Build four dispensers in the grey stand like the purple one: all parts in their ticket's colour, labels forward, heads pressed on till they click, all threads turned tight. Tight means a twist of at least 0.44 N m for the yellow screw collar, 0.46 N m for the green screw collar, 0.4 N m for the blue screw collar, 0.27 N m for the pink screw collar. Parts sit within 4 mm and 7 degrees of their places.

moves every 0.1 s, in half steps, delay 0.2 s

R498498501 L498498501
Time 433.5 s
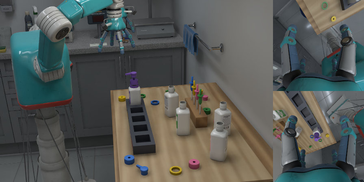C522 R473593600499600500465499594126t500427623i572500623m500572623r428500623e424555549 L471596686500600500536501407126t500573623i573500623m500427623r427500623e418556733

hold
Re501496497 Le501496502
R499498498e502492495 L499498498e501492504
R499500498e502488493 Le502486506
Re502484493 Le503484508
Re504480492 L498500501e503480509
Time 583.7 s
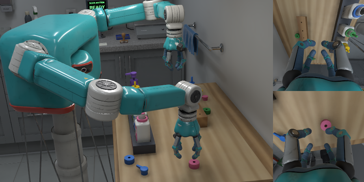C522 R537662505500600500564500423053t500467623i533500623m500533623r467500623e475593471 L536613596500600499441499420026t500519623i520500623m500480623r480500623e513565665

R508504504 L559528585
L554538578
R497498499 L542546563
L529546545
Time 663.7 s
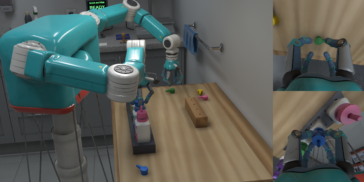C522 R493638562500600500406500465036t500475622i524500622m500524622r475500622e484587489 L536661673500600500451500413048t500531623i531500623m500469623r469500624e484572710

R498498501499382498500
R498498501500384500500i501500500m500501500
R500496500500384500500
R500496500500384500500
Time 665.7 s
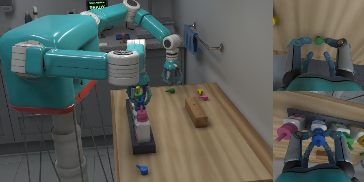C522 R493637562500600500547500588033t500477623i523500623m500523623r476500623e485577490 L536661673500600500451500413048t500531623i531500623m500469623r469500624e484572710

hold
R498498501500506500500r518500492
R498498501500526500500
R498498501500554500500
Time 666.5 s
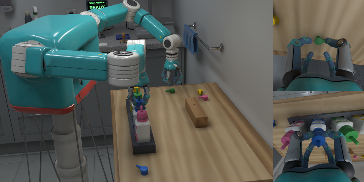C522 R493638562500600500582500557029t500479622i521500622m500522622r478500622e485578490 L536662673500600500451500413048t500531623i531500623m500469623r469500624e484572710

R498498501502618499500
R498498501500616500500
R497498499500616500500
R498498501500616500500
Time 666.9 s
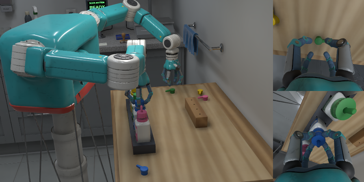C522 R493638562500600500597500475029t500479622i521500622m500522622r478500622e485580490 L536661673500600500451500413048t500531623i531500623m500469623r469500624e484572709

R498498501502618499500
R498498501502618499500
R499496498500616500500
R497498499500616500500
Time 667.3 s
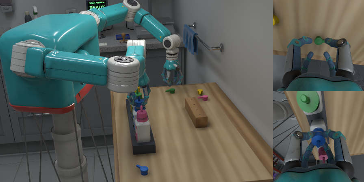C522 R493638562500600500534500406029t500479622i521500622m500522622r478500622e485582489 L536662673500600500451500413048t500531623i531500623m500469623r469500624e484572709

R498498501502616499500
R498498501502616499500
R498498501500618500500
R498498501500618500500
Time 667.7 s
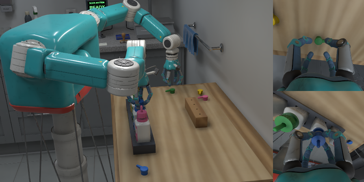C522 R493638562500600500462500408029t500479622i521500622m500522622r478500622e484585489 L536662673500600500451500413048t500531623i531500623m500469623r469500624e484572709

R498498501500616500500
R498498501500616500500
R498498501500618500500
R497498499502618499500
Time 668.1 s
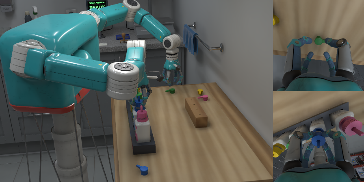C522 R493638562500600500405500469029t500479622i521500622m500522622r478500622e484588490 L536661673500600500451500413048t500531623i531500623m500469623r469500624e484572709

R499498498502616499500
R499498498500616500500t500510496i486500494m500485494r514500494e496524501
R498498501500616500500t500503498i495500498m500495498r505500498
R498498501500610500500t500499500i501500500m500501500r499500500
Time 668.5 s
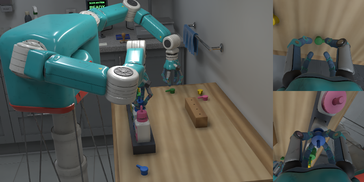C522 R493638561500600500421500561030t500479622i521500622m500522622r478500622e483592490 L536662673500600500451500413048t500531623i531500623m500469623r469500624e484572709

R498498501500570500500t500498500i502500500m500502500r498500500
R498498501500522500500t500497500i503500500m500503500r497500500
R498498501500478500500t500497500i503500500m500503500r497500500
R500498500500444500500
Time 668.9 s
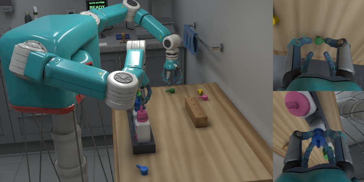C522 R493638562500600500461500592034t500477622i523500622m500524622r476500622e483595490 L536661673500600500451500413048t500531623i531500623m500469623r469500624e484572710

R500496500500414500500t500498500i502500500m500502500
R498496501500394500500t500498501i502500501m500502501r498500501
R498498501499384498500t500498501i503500501m500502501
R498498501499382498500
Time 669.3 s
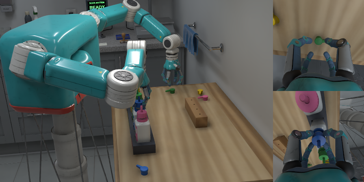C522 R493638562500600500417499556040t500473622i526500622m500527622r473500622e483592490 L536661673500600500451500413048t500531623i531500623m500469623r469500624e484572710

R498496501498382501500t500499500m500501500r499500500
R498496501498382501500m500501500
R498498501500380500500r499500500
R498498501500380500500
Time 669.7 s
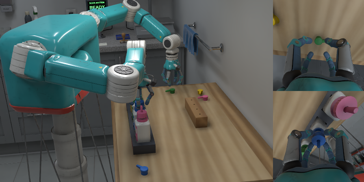C522 R493638562500600500401500483043t500472623i528500623m500528623r472500623e484587490 L536661673500600500451500413048t500531623i531500623m500469623r469500624e484572710

R497496499500382500500
R498496501500382500500
R498498501500380500500
R500498500500382500500
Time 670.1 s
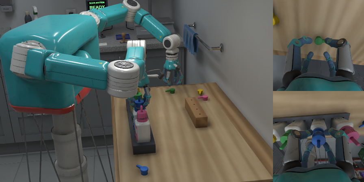C522 R493638562500600500450500413043t500472623i528500623m500528623r472500623e484584490 L536662673500600500451500413048t500531623i531500623m500469623r469500624e484572710

R498498501500382500500
R498498501499382498500
R498496501499380498500
R500496500500382500500
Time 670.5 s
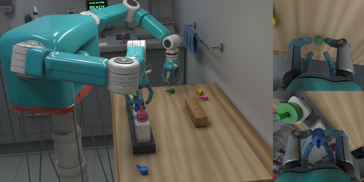C522 R493638562500600500535500406043t500472623i528500623m500528623r472500623e485582490 L536662673500600500451500413048t500531623i531500623m500469623r469500624e484572710

R500498500500382500500
R497498499498382501500
R496498501498380501500
R498496501500380500500
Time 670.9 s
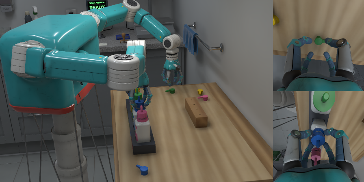C522 R493638561500600500597500477043t500472623i528500623m500528623r472500623e485579490 L536662673500600500451500413048t500531623i531500623m500469623r469500624e484572710

R498496501500382500500
R498498501500382500500t500504500i496500500m500496500r504500500
R498498501500380500500t500505500i495500500m500495500r505500500
R500498500499390498500t500505500m500495500
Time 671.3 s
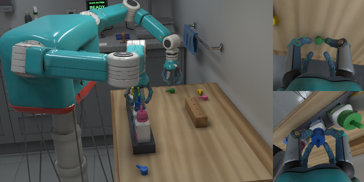C522 R493638562500600500580500560042t500472623i528500623m500528623r472500623e485577490 L536661673500600500451500413048t500531623i531500623m500469623r469500624e484572710

R498498501499430498500t500502500i498500500m500498500
Rt500505499i493500498m500493498r507500498
R498496501t500511495i484500493m500484493r516500493
R498496501500500500500t500515493i479500490m500478490r521500490
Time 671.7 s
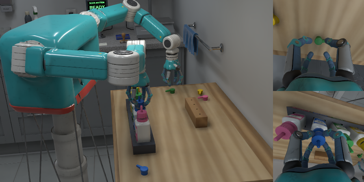C522 R493638562500600500538500592034t500476623i524500623m500524623r476500623e485577490 L536661673500600500451500413048t500531623i531500623m500469623r469500624e484572710

hold
hold
R500498500500526500500i480500490m500480490r520500490
R500498500500558500500t500514494m500479490
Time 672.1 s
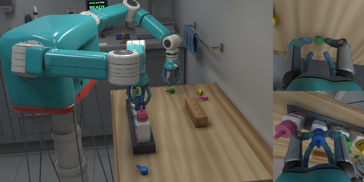C522 R493638562500600500538500592029t500479622i521500622m500521622r478500622e485576490 L536662673500600500451500413048t500531623i531500623m500469623r469500624e484572710

R498498501500586500500t500514493i479500490m500479489r521500490
R498498501500606500500t500515493r521500489
R497498499500616500500i479500489m500478489r522500489
R497498499502620499500i478500489e498514494
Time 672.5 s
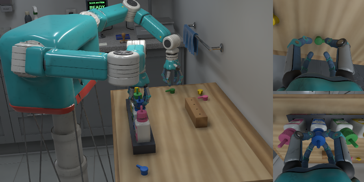C522 R493638562500600500576500565029t500479622i521500622m500521622r479500622e485577490 L536661673500600500451500413048t500531623i531500623m500469623r469500624e484572710

R498498501502620499500
R500498500500618500500
R498498501500618500500
R498498501502620499500
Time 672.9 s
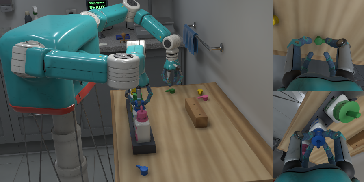C522 R493638562500600500598500483029t500479622i521500622m500521622r479500622e485580490 L536662673500600500451500413048t500531623i531500623m500469623r469500624e484572710

R498498501502620499500i479500489m500479489r521500489
R499498498502618499500
R500498500500618500500
R498498501500620500500e497520499
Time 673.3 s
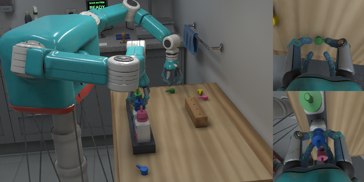C522 R493638562500600500550500413029t500479622i521500622m500521622r479500622e485582489 L536661673500600500451500413048t500531623i531500623m500469623r469500624e484572710

R498498501502620499500
R498498501502618499500
R498496501500618500500
R498498501500620500500
